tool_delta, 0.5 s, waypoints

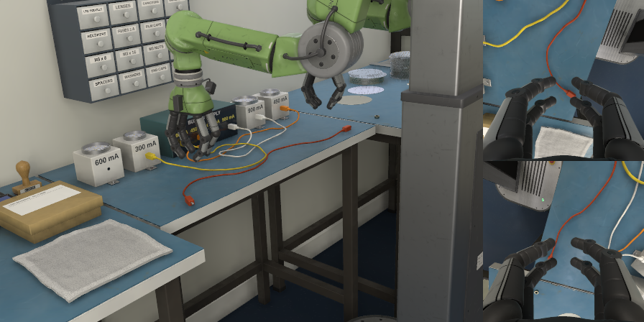R 197 386 1500, -1 100 -1, -93 0 38, 23, tips 18 -20 146, 18 20 146, -18 19 146, -18 -19 146. L -131 389 1169, -3 100 4, 85 5 -53, 23, tips 19 20 147, 18 -20 146, -18 -19 147, -18 19 147. Base. Camera 1248, -2 34 94, 100 7 0

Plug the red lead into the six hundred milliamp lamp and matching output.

R487494506501500511499i500500500m500501500r500500500 L490499506498499482499t500500501i500500500m500500501r500500500 B500500500
